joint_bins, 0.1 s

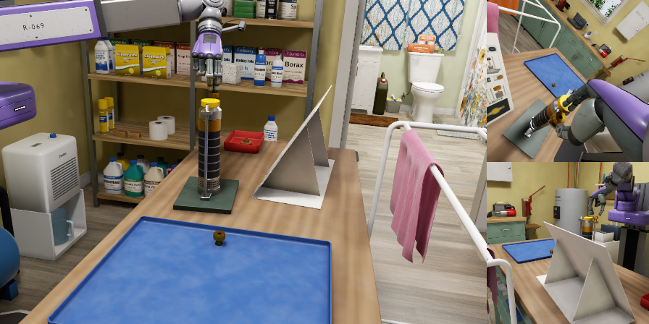R joints -35 99 173 -36 -110 104, 620 265 302, 1 0 -100, 21 -98 0, 34, tips 15 23 122, 23 72 123, 7 71 123, -8 30 71, -17 30 63. Torso joints 705. Base. Camera 908 -838 503, -17 92 -34, 98 19 5

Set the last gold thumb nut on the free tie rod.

128 130 126 127 131 119 91 128 128 128 128 128 128 128 128 128 127 129 129 128 128 128 128 128 128 128
